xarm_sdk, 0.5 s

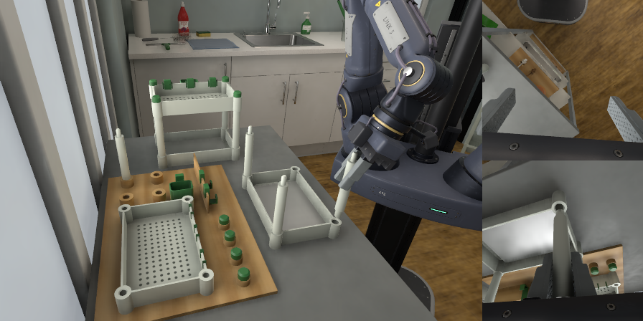R 426 -158 152, 21 -36 -91, 86 52 0, 19. L 367 91 292, 0 0 -100, 0 100 0, 110. Base. Camera 991 -99 506, -76 -39 -52, -48 88 4
right.set_servo_cartesian([425.8, -158.1, 151.9, -179.8, 24.5, 121.3])
right.set_gripper_position(146)
left.set_servo_cartesian([366.6, 91.1, 292.2, 180.0, -0.1, -180.0])
left.set_gripper_position(850)
base.move(0.0, 0.0, 0.0)

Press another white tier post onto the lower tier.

right.set_servo_cartesian([426.5, -160.0, 151.1, -180.0, 24.4, 121.2])
right.set_gripper_position(0)
left.set_servo_cartesian([366.5, 91.2, 292.2, 180.0, 0.0, -180.0])
